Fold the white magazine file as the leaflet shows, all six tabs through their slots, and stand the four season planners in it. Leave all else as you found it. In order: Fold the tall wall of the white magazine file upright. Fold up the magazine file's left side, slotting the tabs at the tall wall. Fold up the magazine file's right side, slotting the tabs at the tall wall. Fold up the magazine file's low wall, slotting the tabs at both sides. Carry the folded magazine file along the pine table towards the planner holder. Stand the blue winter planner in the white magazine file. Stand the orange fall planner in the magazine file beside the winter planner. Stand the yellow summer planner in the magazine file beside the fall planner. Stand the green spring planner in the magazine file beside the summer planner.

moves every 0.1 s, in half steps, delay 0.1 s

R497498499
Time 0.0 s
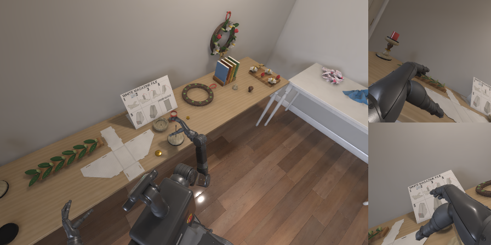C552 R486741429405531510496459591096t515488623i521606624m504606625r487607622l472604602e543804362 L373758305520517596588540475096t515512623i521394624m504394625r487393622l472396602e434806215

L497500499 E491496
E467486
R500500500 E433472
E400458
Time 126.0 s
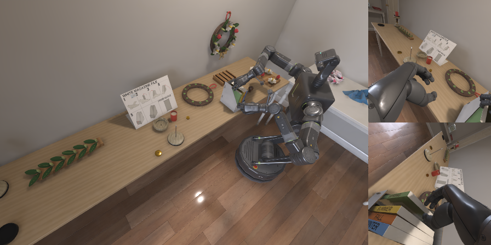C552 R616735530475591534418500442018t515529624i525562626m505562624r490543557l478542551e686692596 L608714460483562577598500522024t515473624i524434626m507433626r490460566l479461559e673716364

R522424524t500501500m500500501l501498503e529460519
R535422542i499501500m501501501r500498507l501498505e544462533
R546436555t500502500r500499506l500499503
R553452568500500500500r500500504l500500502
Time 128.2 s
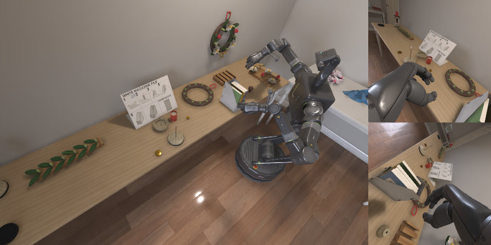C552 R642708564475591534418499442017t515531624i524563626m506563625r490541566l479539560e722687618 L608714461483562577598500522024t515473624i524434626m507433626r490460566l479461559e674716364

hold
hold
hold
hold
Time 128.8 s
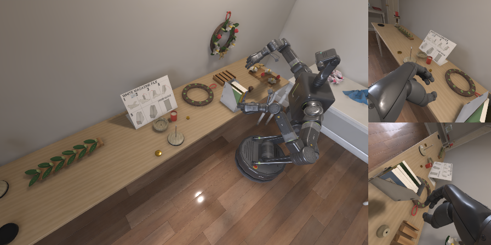C552 R642708564475591534418499442017t515531624i524563626m506563625r490541566l479539560e722687618 L608714461483562577598500522024t515473624i524434626m507433626r490460566l479461559e674716364

done
